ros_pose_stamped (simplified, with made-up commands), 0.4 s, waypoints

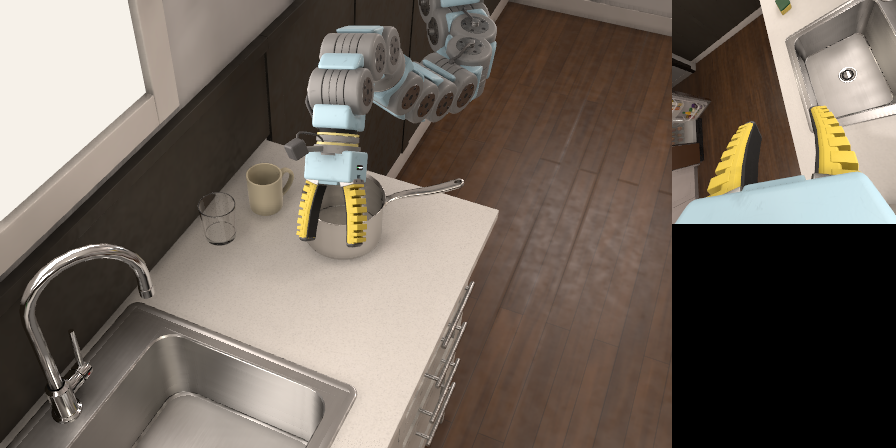R 859 148 1302, 59 25 -77, 6 -96 -27, 64. Base. Camera 1575 560 2132, -63 -35 -69, -49 87 0
pose: {position: {x: 0.8592, y: 0.1476, z: 1.3015}, orientation: {x: -0.941, y: 0.014, z: -0.309, w: 0.138}}
gripper: {position: 0.0641}
base: {forward: 0.0000, left: 0.0000, turn_left: 0.000}

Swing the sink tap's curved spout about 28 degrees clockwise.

pose: {position: {x: 0.8597, y: 0.1467, z: 1.3020}, orientation: {x: -0.941, y: 0.014, z: -0.309, w: 0.139}}
gripper: {position: 0.0635}
base: {forward: 0.0579, left: 0.0053, turn_left: -0.203}
